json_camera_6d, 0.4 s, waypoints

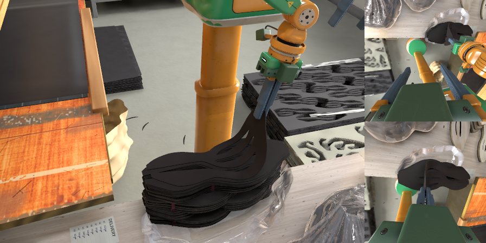R 176 -19 784, -21 82 53, -93 0 -37, 2. L 355 -212 743, -31 66 68, -89 5 -45, 80. Camera 725, 0 -78 -63
{"right": {"position": [0.176, -0.019, 0.784], "rotation": [0.309, 0.568, -0.763, -0.928, 0.004, -0.372], "gripper": 0.002}, "left": {"position": [0.355, -0.212, 0.743], "rotation": [0.333, 0.748, -0.574, -0.890, 0.049, -0.452], "gripper": 0.080}}

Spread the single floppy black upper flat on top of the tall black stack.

{"right": {"position": [0.216, 0.021, 0.830], "rotation": [0.311, 0.553, -0.773, -0.943, 0.080, -0.322], "gripper": 0.000}, "left": {"position": [0.355, -0.212, 0.743], "rotation": [0.334, 0.747, -0.575, -0.892, 0.054, -0.448], "gripper": 0.080}}
